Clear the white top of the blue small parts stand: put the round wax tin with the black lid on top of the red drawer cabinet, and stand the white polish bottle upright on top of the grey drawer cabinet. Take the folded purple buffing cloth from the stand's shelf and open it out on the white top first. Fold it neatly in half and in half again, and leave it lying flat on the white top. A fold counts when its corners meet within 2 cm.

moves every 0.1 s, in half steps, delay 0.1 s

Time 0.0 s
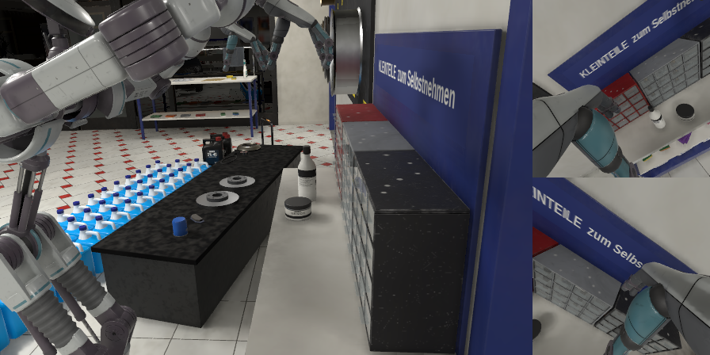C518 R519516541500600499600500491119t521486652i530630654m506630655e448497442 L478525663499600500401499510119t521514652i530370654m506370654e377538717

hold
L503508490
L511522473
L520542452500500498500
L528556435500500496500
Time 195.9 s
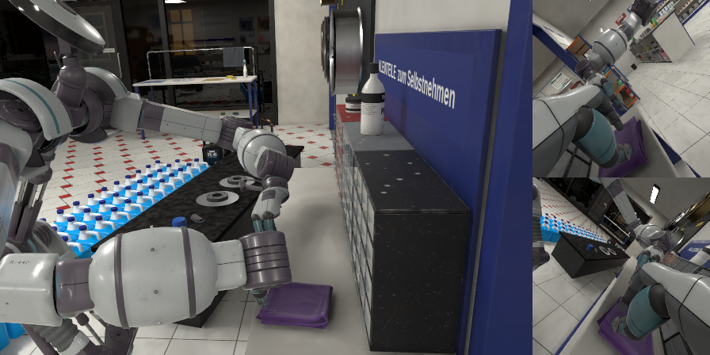C518 R492629449509591539498461592001t521543653i524573655m509555593e384579384 L496627480508592462520536591013t522465653i523417655m508446593e467583633

R501516490531518496500t500504500i501495500 L506522463500506502500t499497500i500504500
R501524494530518498500t500505500i501495500 L506524466t500497500i501504500
R498532500529518497500t500505500i500495500e472522499 L503526472500504500500t500497500i500504500
R500532504522514499500t500505500i500495500 L501522478t500496500i500504500
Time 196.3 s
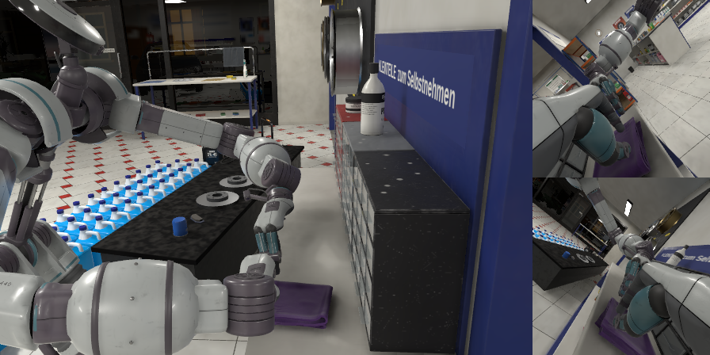C518 R492633449516582555508443582000t522548653i525567655m509555593e378583383 L497632474506592462523536590007t521462653i523422655m508446593e468587625

R500528504516510498500t500501500i500498500 L502518484498502500500i500504500
R502516504t500505498i501494498m500500499 L501510490t500496500i500505500
Rt501510497i502490497m500499496 Lt500496500i500505500
Rt501509497 L502500500500500500500t500496500i501505500
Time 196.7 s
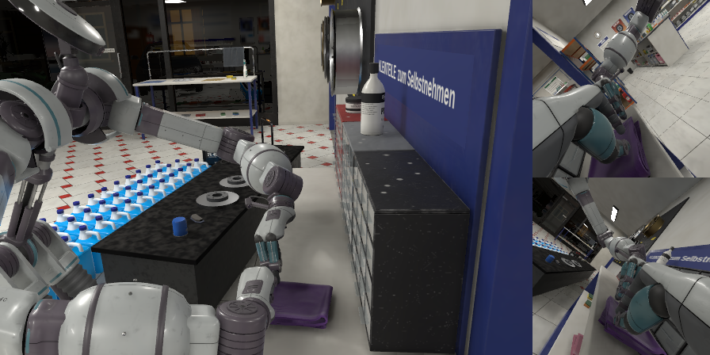C518 R492636449519578559510439578000t521549653i525565655m509555592e376586384 L497634472506592461523537590001t521458653i524427655m508446593e468590623

Rt500504499i500496499m500500496 Lt500496500i501505500
Rt500503499i500497499m500500496 Lt500496500i501505500
Rm500500496 Lt500496500i500505500
R500502502t500502499i500498499 L504504502t500496500i500504500
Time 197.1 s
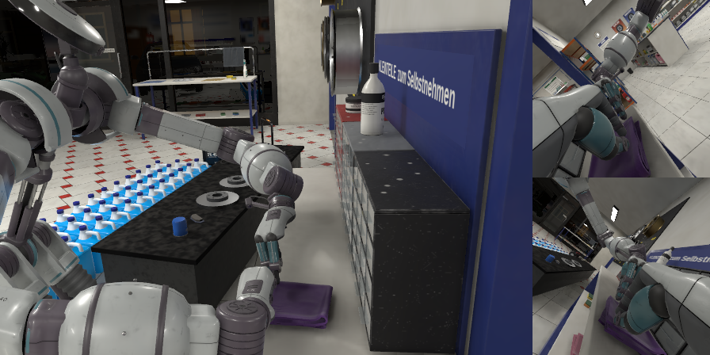C518 R492636449519579559510439578000t521549653i525565655m509554586e376586384 L497634472505592461523537590000t521452653i525433655m508446593e468590622

R500508504t500498499i500503500m500500502 L509510505t500496500i500503500
R501512508t500493500i499508500m500500506 L515518510t500499499i500503499
R501514508t500492500i499510500m500500507 L515522508t500495498i501507498m500500498
R501514506 L509522505t500494498i501508498m501501496
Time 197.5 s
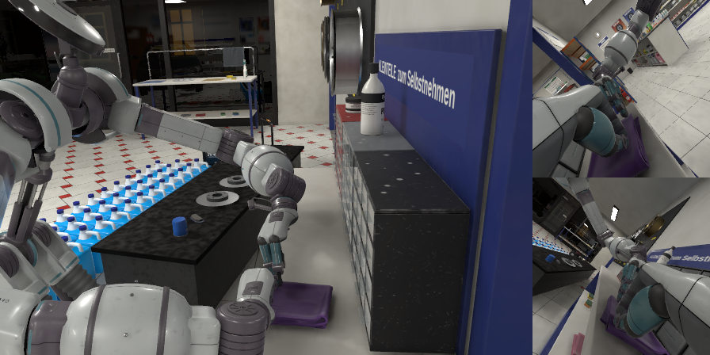C518 R492638451519579559510439578001t521543653i524573655m509554592e376587384 L499638473505592461523537590000t521451653i525435655m508446592e467592623

R500516502 L504520502t500496499i500504499
R500514502i500501500 L502516502t501493498i501508497m500500496
R500510500 L500514500t501487496i502512496m500500496
Rt501498501i500499500 L500510500m500500496
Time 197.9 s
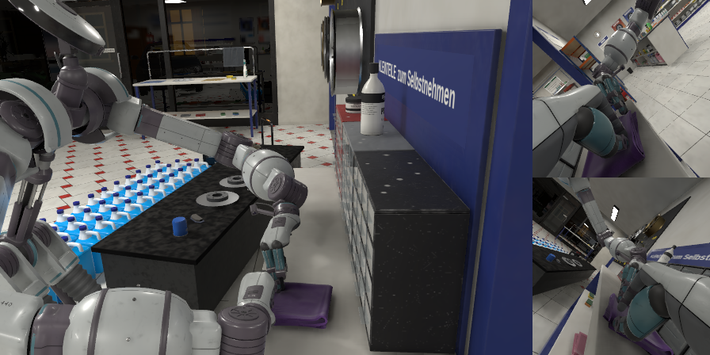C518 R492640451519579559510439578001t521544652i524576655m509554593e377588385 L500640474506592461523537590000t521451653i525436655m509446588e466594622

Rt501497502 L500506500m500500496
R500502502t501496502 L502502500m500500496
Rt501495502 Li502513495m500500496
Rt501494502 Lm500500496
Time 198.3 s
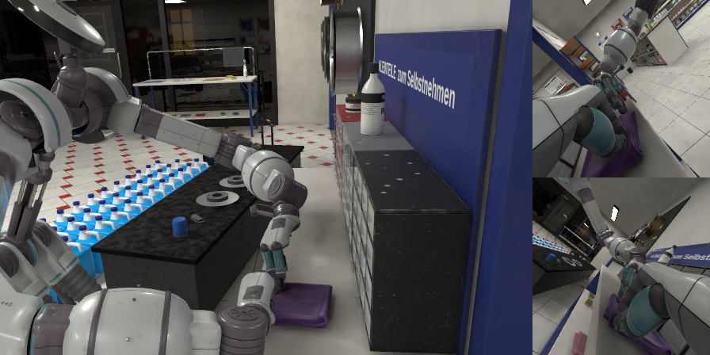C518 R492640451519579559510439578000t521544653i524575655m509554593e377588385 L500640474506592461523537590000t521450653i525436655m509446583e466594622

Rt501494501 Lm500499497
hold
Rt501493501 Lm500498499
Lm500498499
Lm500499499
R502506504t501493502
R501504506
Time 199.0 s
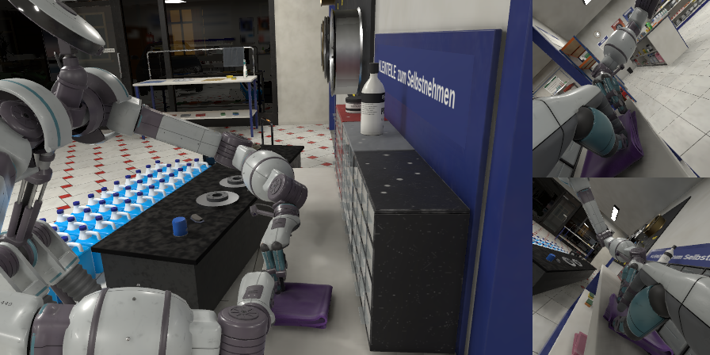C518 R492640451519579559510439578001t521543653i524575655m509554593e377588385 L500640474506592461523537590000t521450653i525436655m509444579e466594622

R503504508t501493502 L500504500
R503504510t502493501
R503506512
R503506512 L502504498
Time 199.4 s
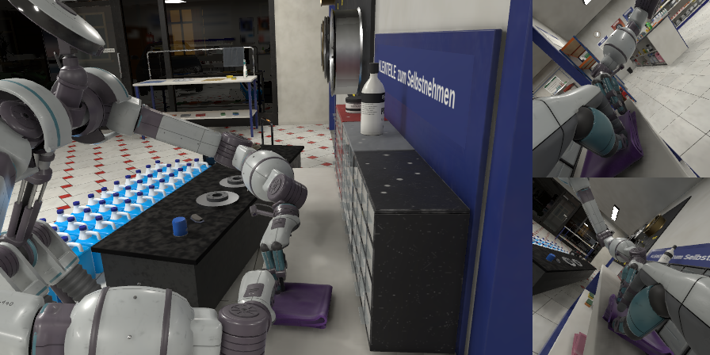C518 R492640452519579559510439579003t521541653i524575655m509554593e377589385 L500641474506592461523537590000t520450653i525436655m509444579e466594622

R503504510
R503504510
R501504510t501495501 L500504500
R501506510
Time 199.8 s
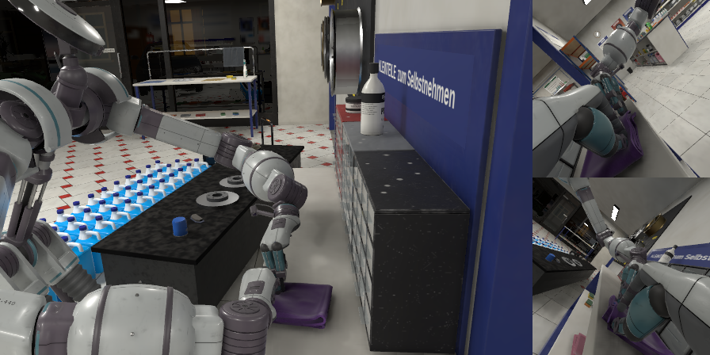C518 R493639454519579559510439579004t522540653i524575655m509554593e377589385 L500641474506592461523537590000t521450653i525436655m509444579e466594622

R501506508t500496501
hold
Rt500497501
hold
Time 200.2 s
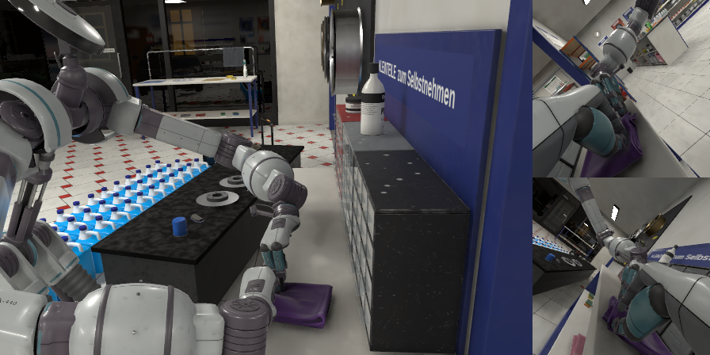C518 R493640455519579559510439579003t522541653i524575655m509554593e377589385 L500641474506592461523537590000t520450653i525436655m509444579e466594622

hold
R502504500t500497501
R502504496 L502504498
R503504492 L504504498
R504504486t499496501 L506504499
R506504485 L508504499
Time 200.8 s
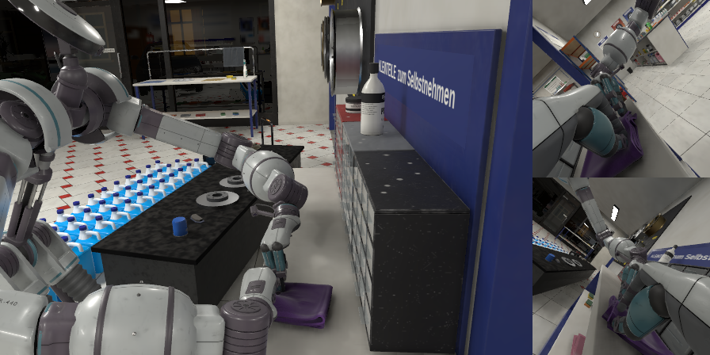C518 R493640454519579559510439578003t522541654i524575655m509554593e378590386 L500641474506592461523537590000t521450653i525436655m509444579e466594622

R506502483 L508504499
R506502485t499497501 L508504499
R506502487
R503504492 L504506498
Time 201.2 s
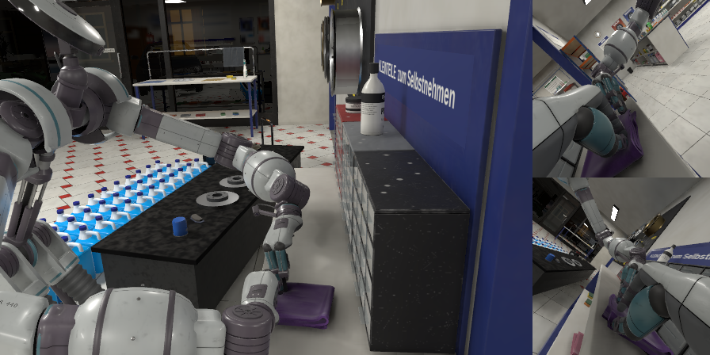C518 R494640451519579559510439578003t522541654i524575655m509554593e378590386 L501641474506592461523537590000t521450653i525436655m509444579e466594621

R503504494t499497500
Rt499497500
hold
hold
R500492498 L500482500i502513496
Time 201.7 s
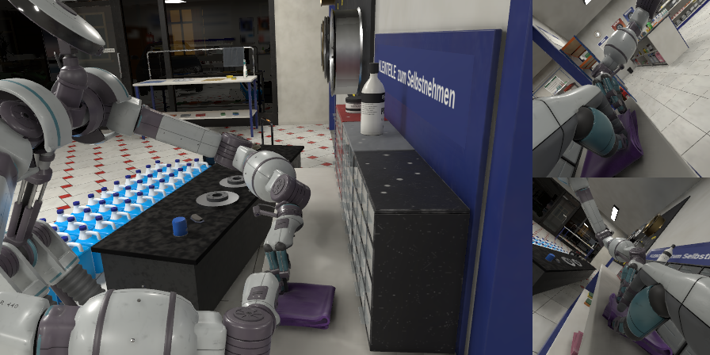C518 R494640450519579559510439578002t521541653i524575655m509554593e378590386 L502641473506592461523537590000t521450653i525436655m509444579e466594621

R501484494 L498460500500498500500t501500499i500502499m500501503
R502488486 L493448495498488500500t501523502i498477502m500500507
R500502482t500501500 L483458492496478502500t501537501i497461500m500501513e511458525
R500510486 L475478491494470501500t501539500i497460499e509462529
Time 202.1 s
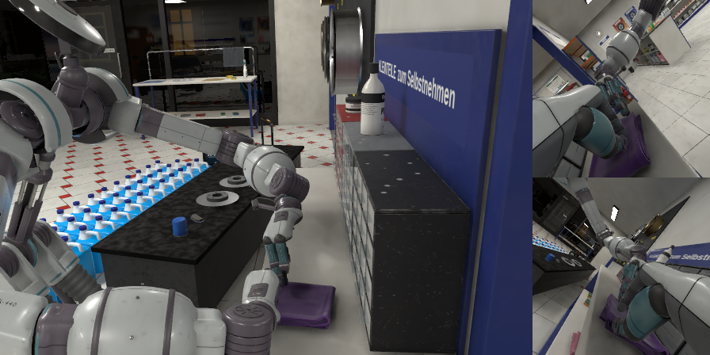C518 R495638448519579559510439578005t521539654i524575655m509554593e378589386 L500633473508592461516538591016t521468654i523417657m509445586e468589624

R501512494t501503500 L473496491494468501500t500525499i498474498m500501505e501480526
R502510500 L469512490492466503500t500511499m500500503
L471512489492468503500
R500502500 L469516488492466503500
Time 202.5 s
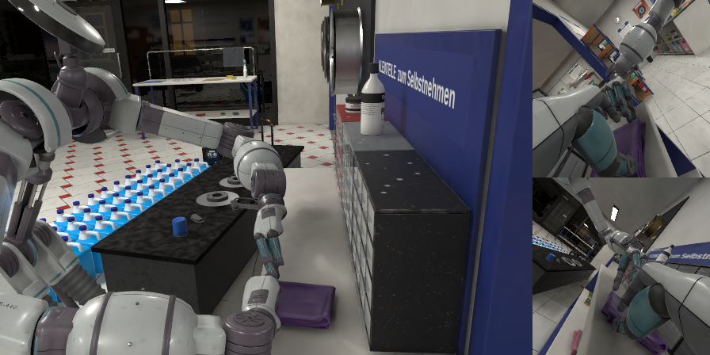C518 R495640447519579559510439578003t521541654i524575655m509554593e378590386 L496633471515590459497542591053t521492653i521392655m509446592e466591628

L469516486492464501500
L467520486492460501500
L467520486492460501500
L469522486492458501500
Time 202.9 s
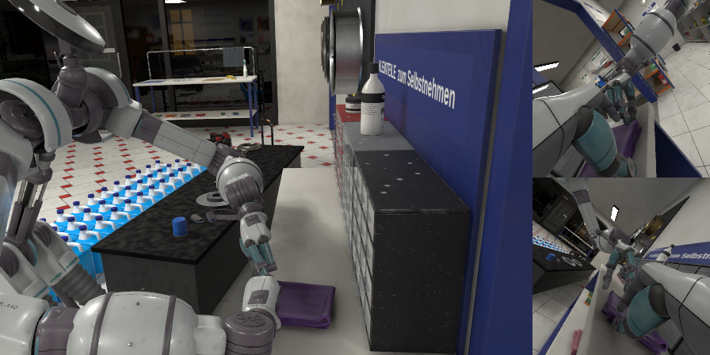C518 R495640447519579559510439578002t522541654i524575655m509554593e378590386 L490636468523588459474546585053t521492653i521392655m509446593e452616624

L469520486492458501500
L467522486492458501500
L467522486492458499500
L467522486494460499500e403584434
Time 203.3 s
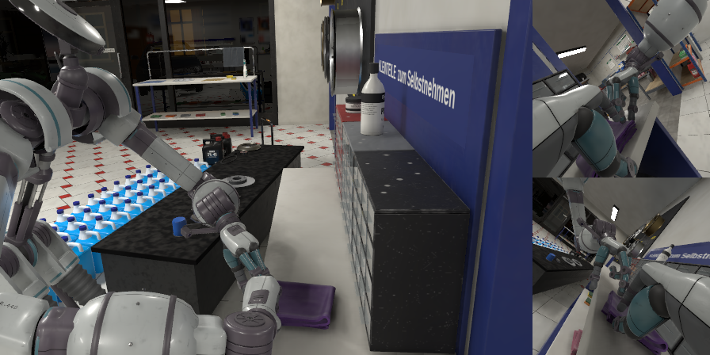C518 R495640447519579559510439578002t522541654i524575655m509554593e378590386 L484639466532586462451550572053t521492653i521392655m509446593e433638614

L467520486494460501500e409570433
L471518487494464501500
L477518489496470502500
L485512492498480500500
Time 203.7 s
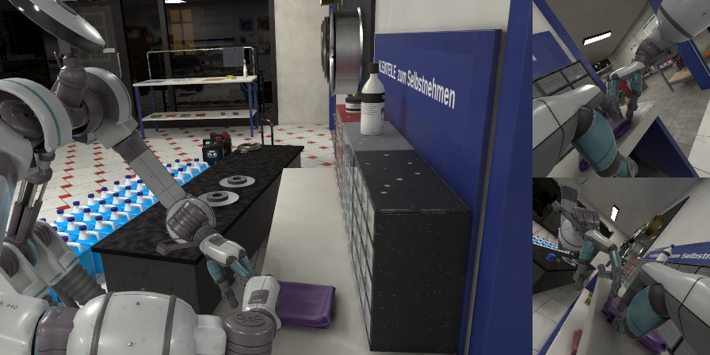C518 R495640447519579559510439578002t522541654i524575655m509554593e378590386 L478643463541585467433553553053t521492653i521392655m509446593e417650602

hold
hold
hold
L500502500
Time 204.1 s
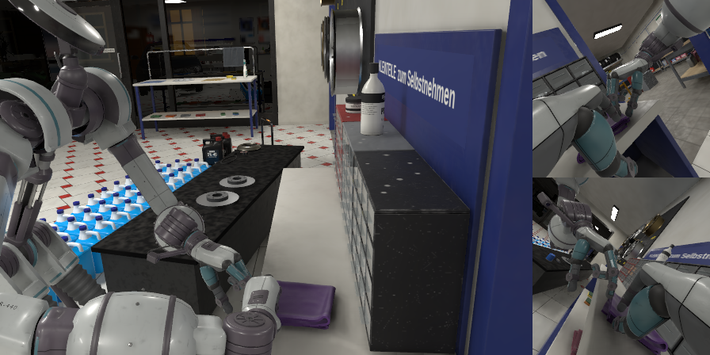C518 R495640447519579559510439578002t522541654i524575655m509554593e378590386 L477644463542585469431553550053t521492653i521392655m509446593e414651600

hold
L500500500500498500500
L500504498
R500502502 L504512497
R500504500 L507520495
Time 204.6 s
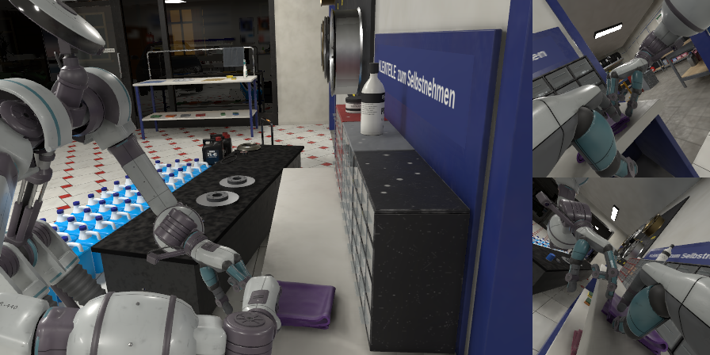C518 R495640447519579559510439578002t522541654i524575655m509554593e378590386 L477644462543585469431553549053t521492653i521392655m509446593e413652599

R500504500 L509522495
R500504500 L505518495
R500504500 L502514496
R500504500 L500510498
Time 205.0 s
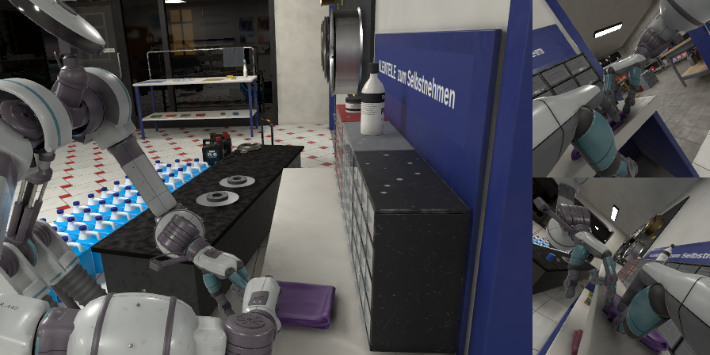C518 R495641447519579559510439578002t522542654i524575655m509554593e378590386 L479648461543585469431553549053t521492653i521392655m509446593e412652599

R500504500t500499500 L500508500
hold
Rt500497500 L500504500
hold
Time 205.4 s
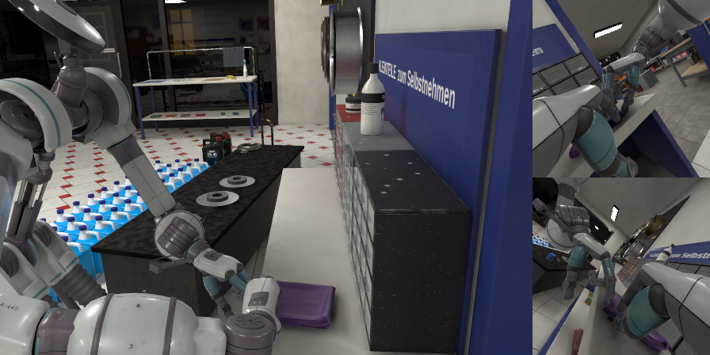C518 R495641447519579559510439578001t522543653i524575655m509554593e378590386 L479649461543585469431553549053t521492653i521392655m509446593e412652599

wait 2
Rt500496501 L500502500
R500504500t499496501
L500504500
L502504500
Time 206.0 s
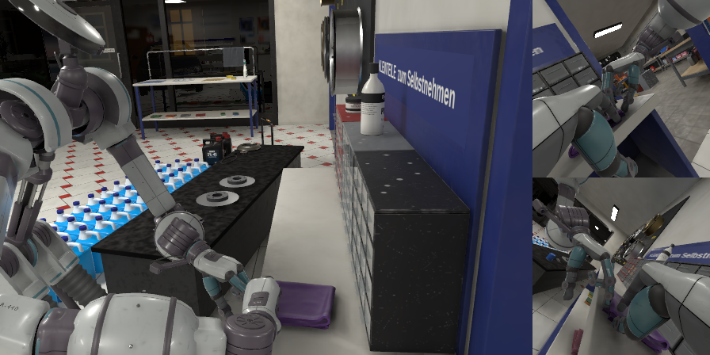C518 R495641447519579559510439578001t521543653i524575655m509554593e379590386 L478649461543585469431553549053t521492653i521392655m509446593e411652599

Rt500495501 L502504500
L502504500
Rt500494501 L500504498i500501500
L500504496
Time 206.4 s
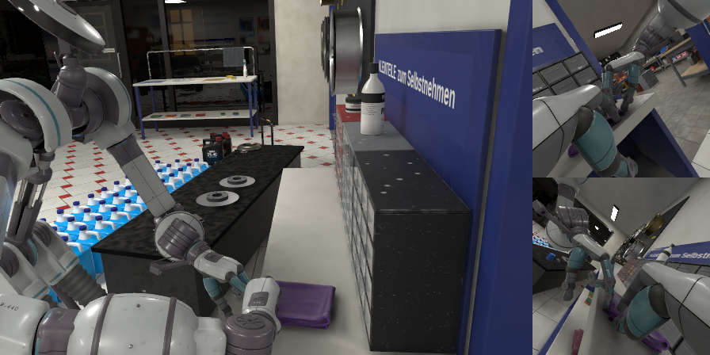C518 R495641447519579559510439578001t521543653i524575655m509554593e379590386 L479650462543585469431553549054t521492653i521391655m509446593e411653599

R500502500 L501504492
L501504492
R500504500t500494502 L501502490
L501502490i501502500
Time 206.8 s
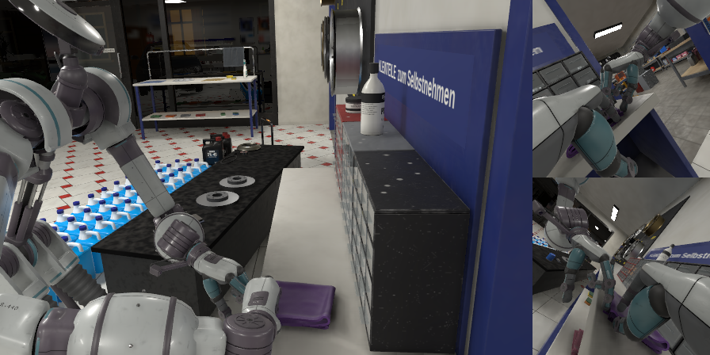C518 R495641447519579559510439578002t521542653i524575655m509554593e378590386 L479650460543585469431553549054t521492653i521391654m509446593e411653598

L501502490
L501504490
R502504500 L501502490
L499502490
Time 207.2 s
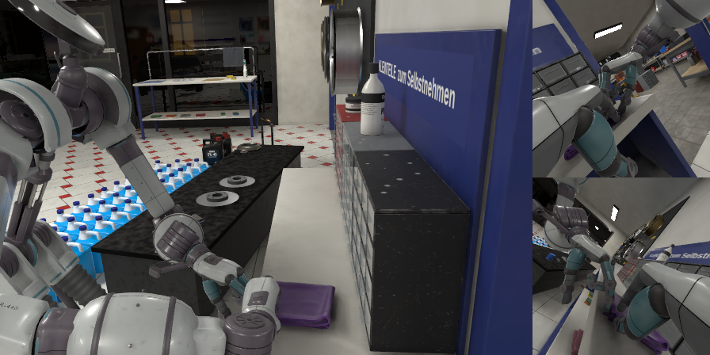C518 R495641447519579559510439578002t521542653i524575655m509554593e378590386 L479650459543585469431553549054t521492653i521391654m509446593e411653596

Rt500494501 L501504492i501502500
hold
Rt500494501
hold
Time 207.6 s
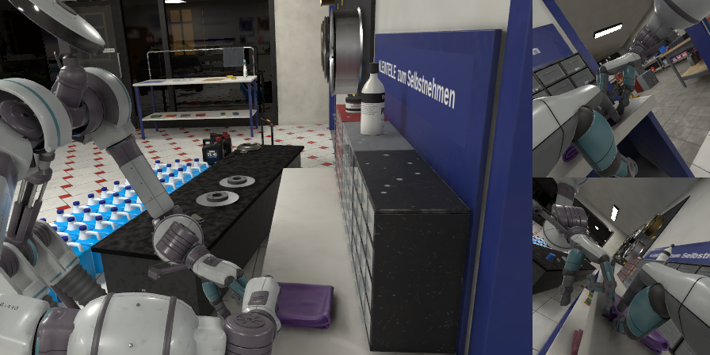C518 R495641447519579559510439578003t521541653i524575655m509554593e379590386 L479650458543585469431553549054t521492653i521391654m509446593e411653595

Li500502501
hold
R500502498 L500498500i500503501
R501494492 L496490502
R502486484 L494480503
R501478474 L487468509
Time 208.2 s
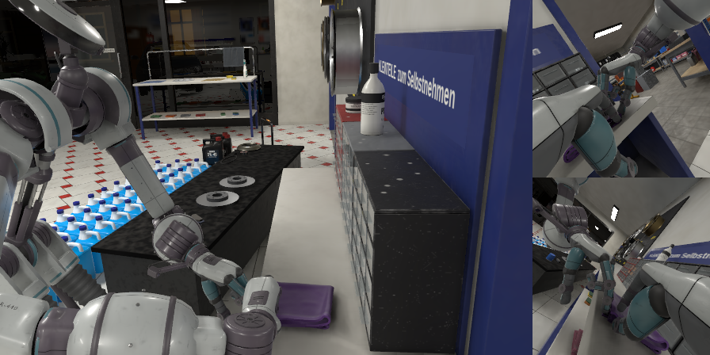C518 R495639445518579559510439578007t521536654i524575655m509554593e378590386 L478648458543585469431553549052t521492653i521394655m509446593e411653595

R502476470t500502500 L482460514i500499500
R502476470t500504499 L480462516i500498499e507496509
R503484476t500505499 L482472512e509496507
R502492486 L491486507e506498503
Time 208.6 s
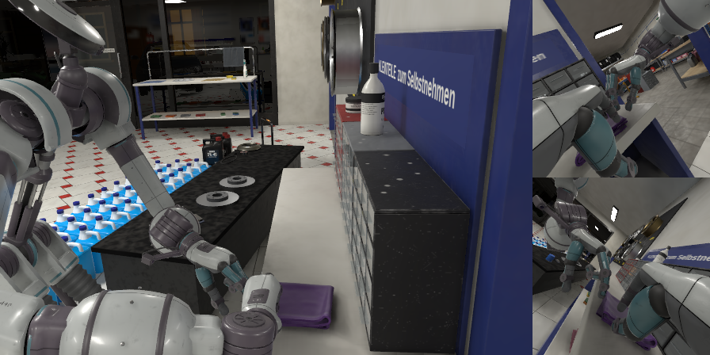C518 R495635440519579559510439578004t521540653i524575655m509554593e378588385 L474641461543585469431553549053t522493653i521392654m509446593e412652596

L498496502i500499500e500502500
Le500500498
hold
hold
R501500510 L504508497
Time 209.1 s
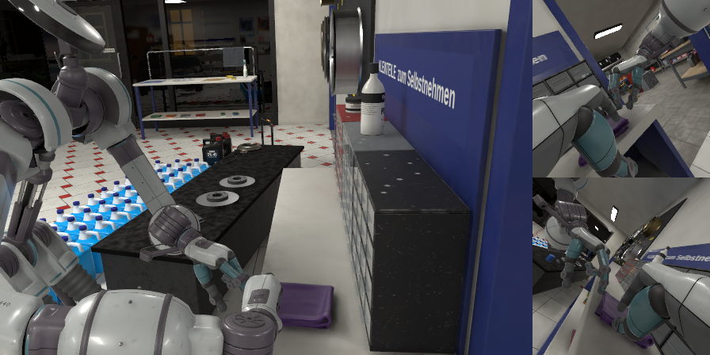C518 R495635440519579559510439578003t521541653i524575655m509554593e378588385 L474641461543585469431553549054t522493653i521392654m509446593e412652596

R505500523 L511518493
R508500533 L515526490
R508502535 L515528490
R505506527 L513526491
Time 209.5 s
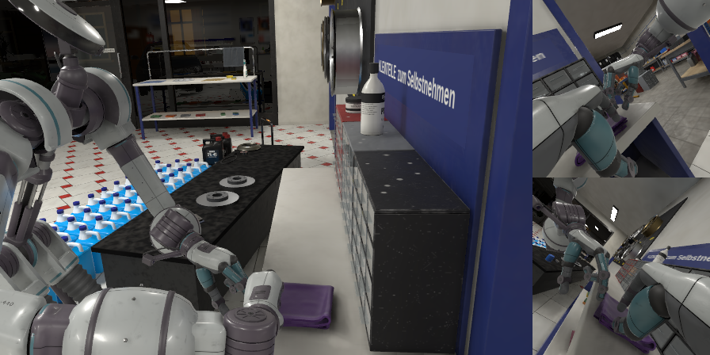C518 R496635444518579559510439578003t521541653i524575655m509554593e379589386 L476644459543585469431553549054t522493653i521392654m509446593e412652595

R502512516e504502502 L508522497
R501514506 L504516498
R502514502 L502514500
R500510500 L502510500
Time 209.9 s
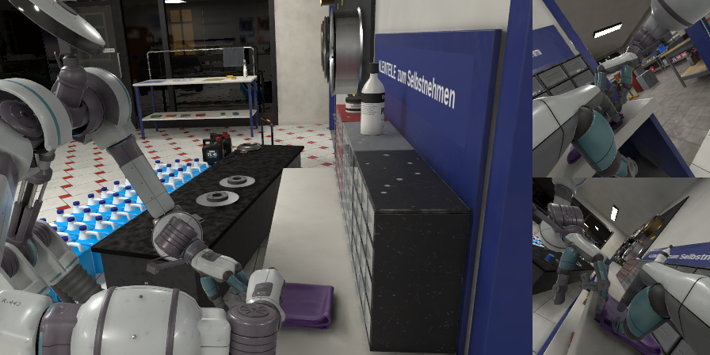C518 R497638448519579559510439578003t521541653i524575655m509554593e380590386 L478649459543585469431553549054t522493653i521392654m509446593e411653595

R500506500
hold
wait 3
R500504500 L500502500
R500506500 L500504500
